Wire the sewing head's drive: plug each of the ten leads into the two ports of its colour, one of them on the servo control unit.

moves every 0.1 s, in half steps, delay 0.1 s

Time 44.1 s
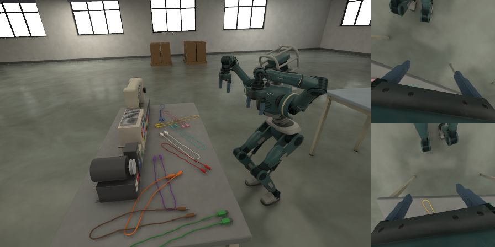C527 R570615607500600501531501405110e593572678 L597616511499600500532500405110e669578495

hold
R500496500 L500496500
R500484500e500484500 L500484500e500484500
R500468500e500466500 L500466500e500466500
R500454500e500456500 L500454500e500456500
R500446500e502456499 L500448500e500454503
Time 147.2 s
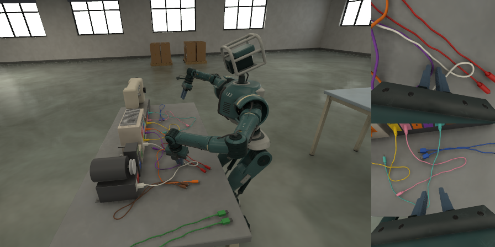C527 R489633618464593489471500596029e561609670 L488671461511595528593500464013e547611410

L500504500500500500497
hold
L500504500500500500497
hold
hold
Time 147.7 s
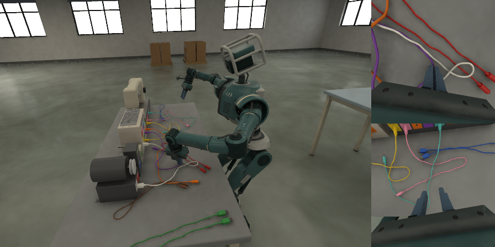C527 R489633618464593489471500596029e561609670 L488671461511595528594500465003e548611410

L499500498
L499494496500496500500
L498480489500488500508
L500468482500480500500
L500464473500472500508
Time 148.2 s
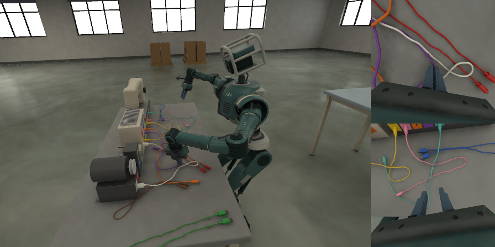C527 R488633618464593489471500596029e561609670 L488669460509595529595500469004e549611409

L500464470500466500500
L501468467500464500500
L502474466500462500500
L504476465500462500500
L504474465500462500500
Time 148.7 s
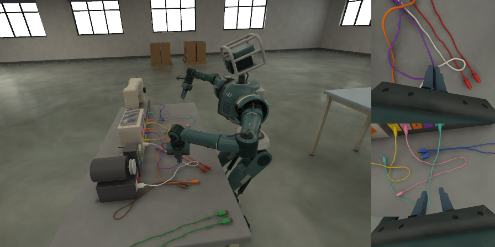C527 R488633618464593489471500596029e561609670 L488660452500595530600500500004e557608406

L504472465500464500500
L504470465500464500500
L505462466500466500500
L505454472500470500500
L503452482500478500500
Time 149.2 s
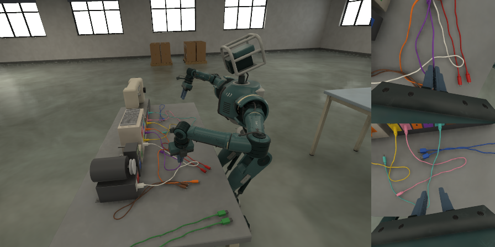C527 R488633618464593489471500596029e561609670 L490650442488595528593500537004e567605403

L502452490500484500500
L500462494500488500500e501486502
L499474498500492500500
L500484500
hold
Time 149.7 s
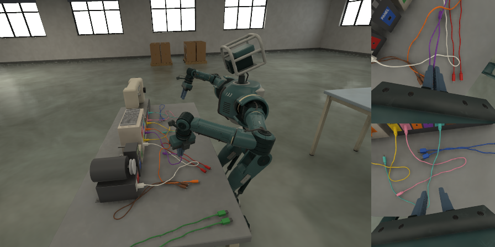C527 R488633618464593489471500596029e561609670 L490640440485595527587500548004e568603403

L500498500
hold
hold
L502496496
L502488490
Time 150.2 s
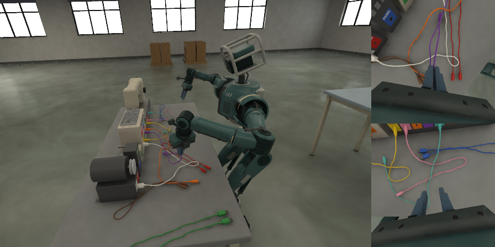C527 R488633618464593489471500596029e561609670 L490640440485595527587500549004e568603403

L505470482
L509454476
L507444478
L505444485
L502454490
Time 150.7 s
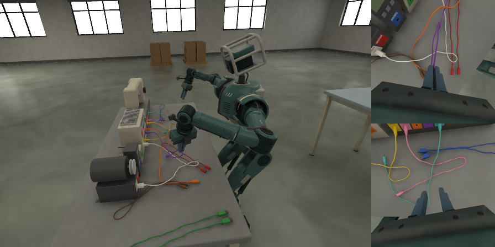C527 R488633618464593489471500596029e561609670 L491630435485595527587500549004e569601403

L502466496
L502480499
L500490500
hold
hold
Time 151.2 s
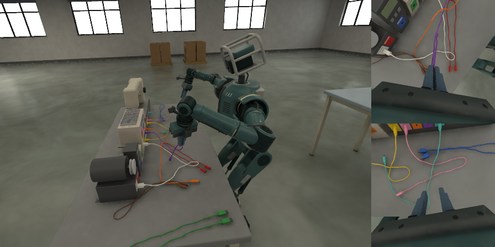C527 R488633618464593489471500596029e561609670 L492622434485595527587500548004e567599403

hold
L503496503
L507490508499498498500
L514474519497496500500
L519460534496496498500
L524452548497494497500
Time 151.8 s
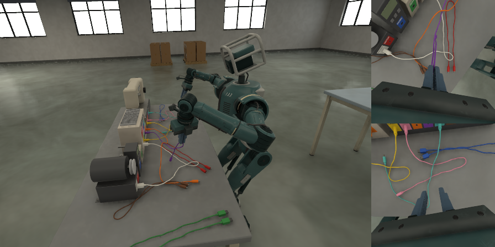C527 R488633618464593489471500596029e561609670 L494618437484596525586501550004e567598403

L526450560496492495500
L525454568496492495500e475468511
L521460572496492495500
L516468576497490497500
L515474580497490497500
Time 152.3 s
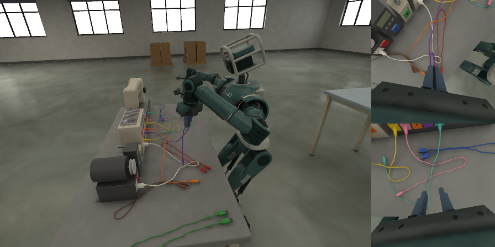C527 R488633618464593489471500596029e561609670 L500607452486597520583500556004e561592405

L512480583496492495500
L507486584496492495500
L503492585497492497500
L503494585497492497500e452464537
L500496585497492497500e450462544
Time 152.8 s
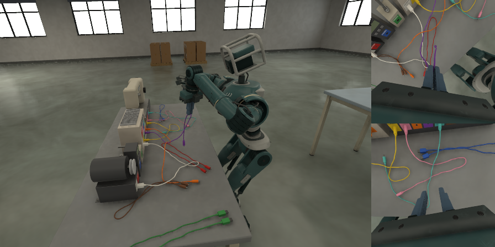C527 R488633618464593489471500596029e561609670 L503602475487598515578500563004e548584413

L497498585497492497500e450466549
L495502585497494497500e450468555
L493504586497494497500
L490506586497494497500
L489510584497494497500
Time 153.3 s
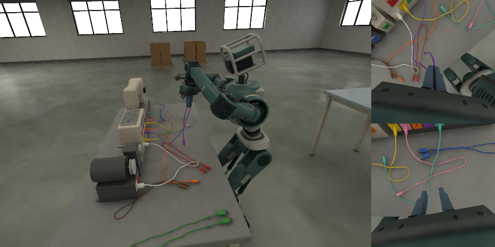C527 R488633618464593489471500596029e561609670 L502602498490599511573500568004e534574427

L488514583499494498500
L486522581499494498500
L487536573497494497500
L491552559497496497500
L498568534499498498500
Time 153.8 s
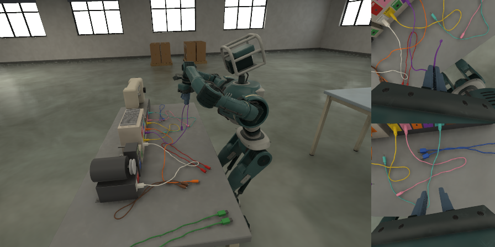C527 R488633618464593489471500596029e561609670 L499608520492599507569501573004e522571446

L507580508499498498500e487524501
L515582487499500498500
L521580476499500498500
L526578469499500498500
L529574466499500498500
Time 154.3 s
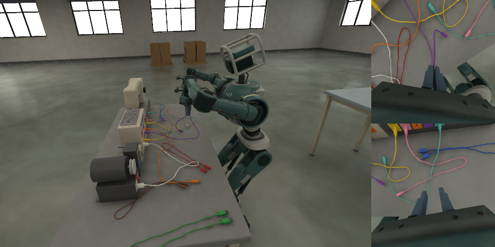C527 R488633618464593489471500596029e561609670 L501629522493600505568501573004e518578446

L532574467497500497500
L535572467
L538570464
L538570461499500498500
L538568461e516528467
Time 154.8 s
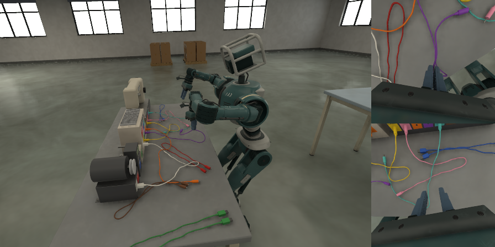C527 R488633618464593489471500596029e561609670 L510649513495600504568501573004e520588436

L536566463
L535560467
L529552472
L520540483
L512530489
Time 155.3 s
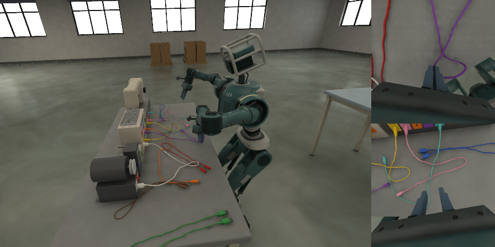C527 R488633618464593489471500596029e561609670 L520667503496600503568500573004e525598428

L506518495
L503508497
hold
hold
hold
L500500500500500500520
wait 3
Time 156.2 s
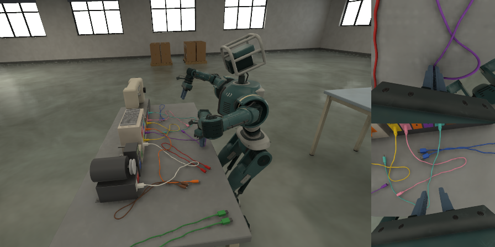C527 R488633618464593489471500596029e561609670 L521671502496600503568501573004e525599427

hold
hold
hold
hold
L499494498
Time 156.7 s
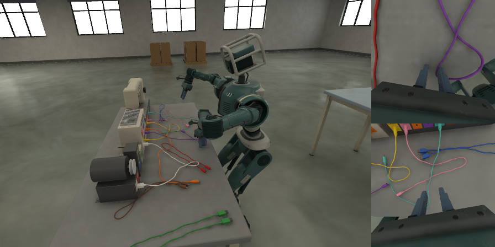C527 R488633618464593489471500596029e561609670 L521671502496600503568501573024e525599427

L500486497
L493468483500498500500
L477446462501494502500
L461438438504486505505
L447442419504478507500e585480436
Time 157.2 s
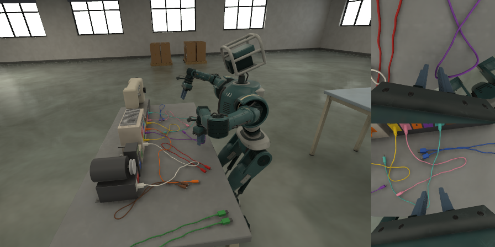C527 R488633618464593489471500596029e561609670 L517662496494600504565500576024e531596422

L442452401505470509500e594492441
L449464393506466510500
L462476387505464512500
L472484383503462513500
L486492382505462514500
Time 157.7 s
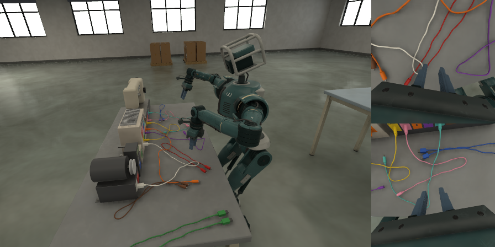C527 R488633618464593489471500596029e561609670 L504651465482598507536500593029e563598404

L501498380503462516500
L517504381502464514500
L533510386501466513500
L546520398498470510500
L551530415498478507500e607536518
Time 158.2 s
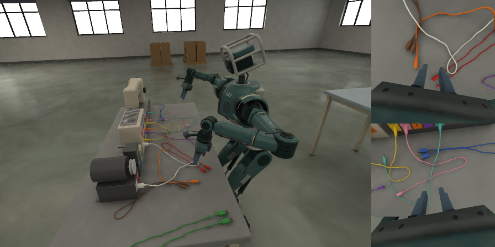C527 R488633618464593489471500596029e561609670 L510653434468595501504500600029e596607402

L541538440500486506500e581530519
L522540467500492503500e543516513
L508534485
L500520494
hold
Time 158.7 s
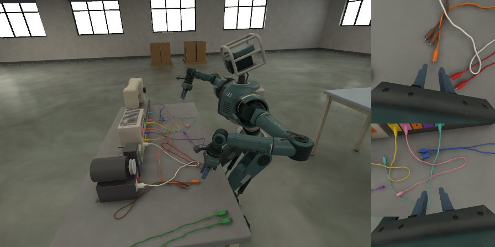C527 R488633618464593489471500596029e561609670 L516662425466594499497500600029e607612405

L500502500
hold
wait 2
L491504502
L479508503
L467516502
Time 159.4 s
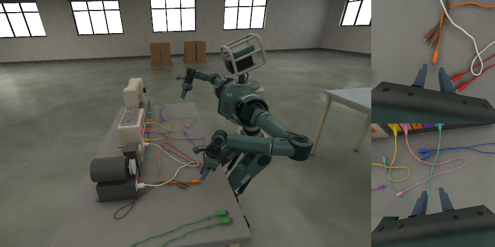C527 R489633618464593489471500596029e561609670 L514663425466594499497500600029e606611405

L459524502498502501500
L469532501
L482536500500500500500
L492524499
L498512501500500500471
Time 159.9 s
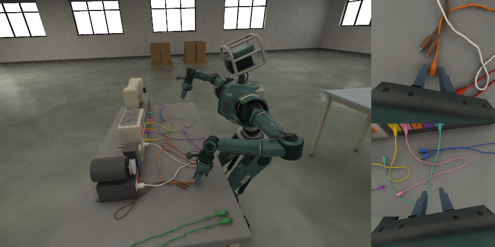C527 R488633618464593489471500596029e561609670 L507670425466594499497501600029e596608402

hold
hold
hold
hold
hold
hold
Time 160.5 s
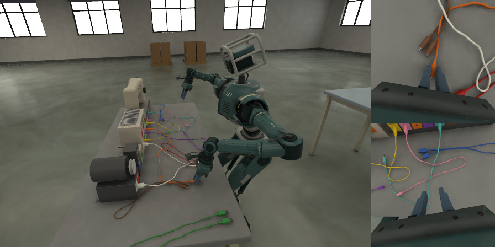C527 R488633618464593489471500596029e561609670 L507671425465594499498501600013e596608402

L499496498
L499486498
L497464497500504500500
L495446491500508500500
L491440478500518500500
L491444465500528500500
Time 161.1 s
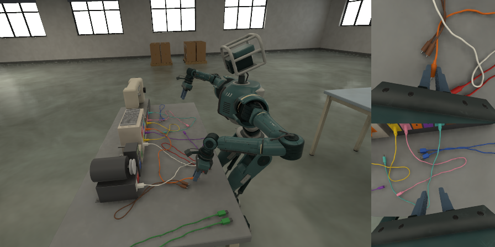C527 R488633618464593489471500596029e561609670 L506664424465594499500501600013e597608402

L487460455500536500500
L485478449500540500500
L482490449500542500500
L482496449500542500500
L478502450497542500500
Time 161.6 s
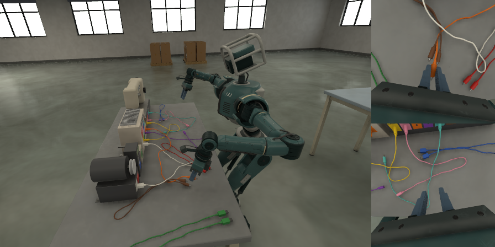C527 R488633618464593489471500596029e561609670 L502654412468594511534500594013e595607402

L473506452497542500500
L472510453500542500500
L472512456500542500500
L469516458498542501500
L464520459497542500500e429484507
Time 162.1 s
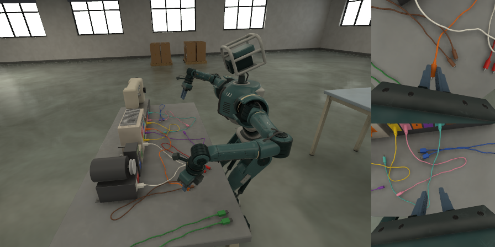C527 R488633618464593489471500596029e561609670 L495656399475594523568500574013e583605401

L464526462499540498500e421484511
L465530464498538501500
L472538468498532501500
L479540476498524501500
L485536483499514498500
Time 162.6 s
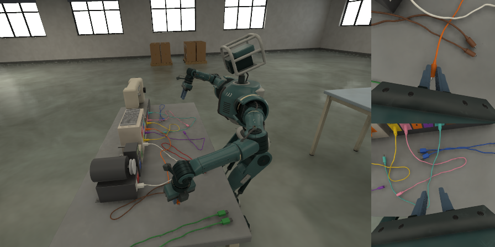C527 R488633618464593489471500596029e561609670 L486664389484594530589500545013e562603404

L492530491499508498500
L496518495
L500508497
hold
hold
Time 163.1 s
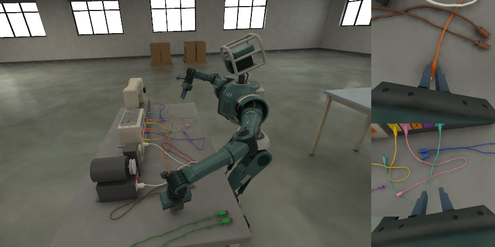C527 R488633618464593489471500596029e561609670 L484670387487594531593500538013e555605406

hold
L500494500
L504486502500496500500
L512474508500488500500
L522464516501480502500
L531464523501470502500
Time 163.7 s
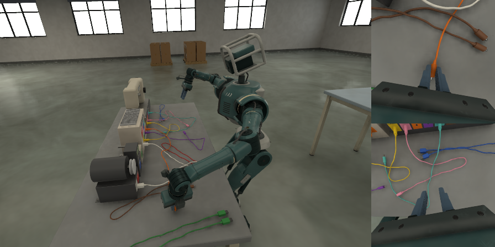C527 R488633618464593489471500596029e561609670 L485667388486594530591500542013e559604405

L538472528500464500500
L541480531500460500500
L543486534501460502500
L542492535501458502500
L539494538502458499500
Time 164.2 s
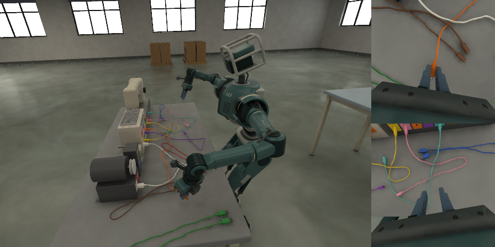C527 R488633618464593489471500596029e561609670 L495660395476594523572501569013e581604401

L537496539502458499500
L536498541503458500500
L534500542501458502500
L530502543500458500500e543516510
L527502546502458499500e534514508
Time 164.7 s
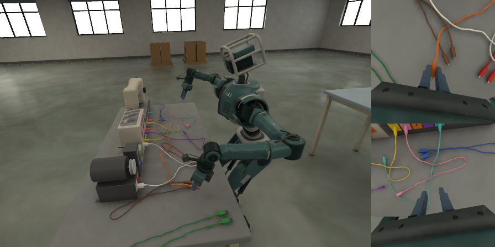C527 R488633618464593489471500596029e561609670 L506660406468594512539501592013e598609403

L527504546502458499500e528510507
L527510546500458500500e525508507
L523514544501460502500
L519526537503466500500
L514536525502474499500
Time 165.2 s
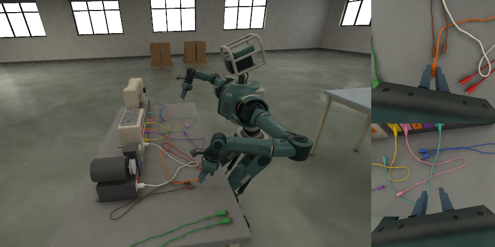C527 R488632618464593489471500596029e561609670 L513662418465594499500501600013e606611405

L509536513500486500500
L504530505500496500500
L503520500
L500510500
hold
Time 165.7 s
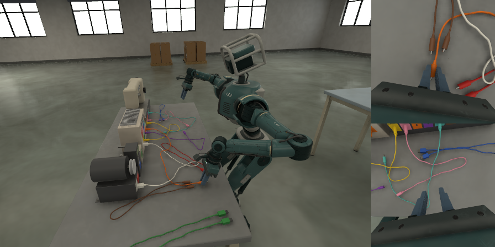C527 R488633618464593489471500596029e561609670 L515670422466594496488500599013e606611405

hold
hold
L500500494
L499500487500504500500
L499500477500512500500
L496502469500518500500
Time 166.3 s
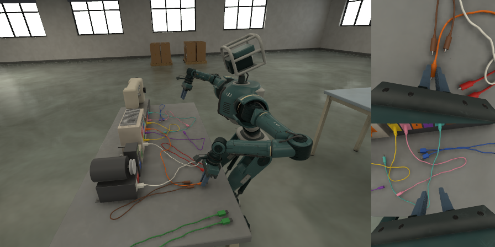C527 R488633618464593489471500596029e561609670 L515670421466594496489500599013e606611405

L496502469500516500500
L497500476500512500500
L498500486500508500500
L499500493
L500500497500502500500
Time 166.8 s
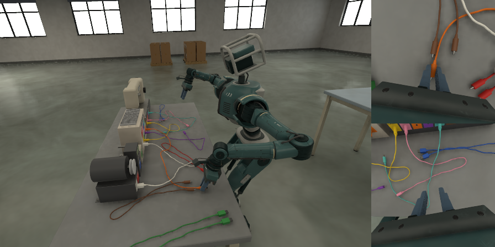C527 R488633618464593489471500596029e561609670 L514671414466594501503500600013e607611405

hold
hold
hold
L500500500500500500511
hold
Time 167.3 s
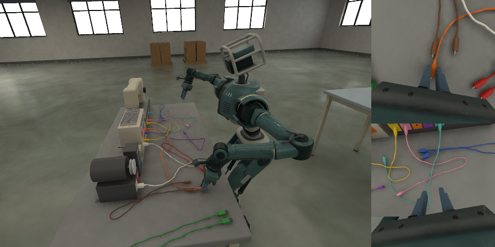C527 R488633618464593489471500596029e561609670 L514671414465594501503500600013e607611405

hold
hold
L500498500
R499504498 L501492502
R496510495 L504478502e505508503
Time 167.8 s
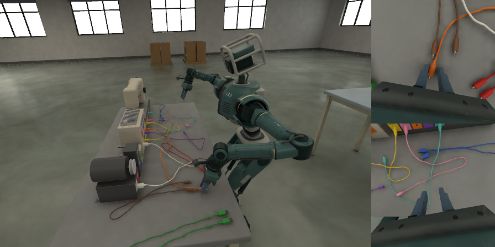C527 R488633618464593489471500596029e561609670 L514670414465594501503500600024e607611405

R498512494500498500500 L506448510e510514505
R499510496 L503420524498500501500
L494406545500502503500
L485404564501502504500
L480414568501502504500
